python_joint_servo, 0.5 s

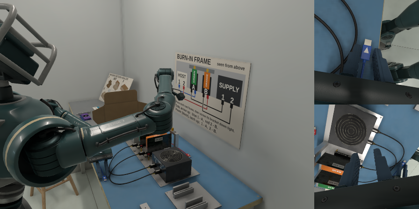R joints 99 24 -82 65 -88 105 117, 566 -163 289, -1 -1 -100, -97 -26 1, 26. L joints 69 40 -101 101 -71 47 -67, 358 37 17, -25 -60 -76, -93 37 1, 23. Torso joints 421. Base. Camera -122 -772 669, 69 66 -31, 69 -72 0
right.servo_j([1.723, 0.426, -1.425, 1.139, -1.533, 1.830, 2.037])
right.gripper.move(0.026)
left.servo_j([1.208, 0.695, -1.763, 1.766, -1.247, 0.812, -1.171])
left.gripper.move(0.023)
torso.move(0.421)
base.move(0.000, 0.000, 0.000)

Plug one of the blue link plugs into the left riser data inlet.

left.gripper.move(0.000)
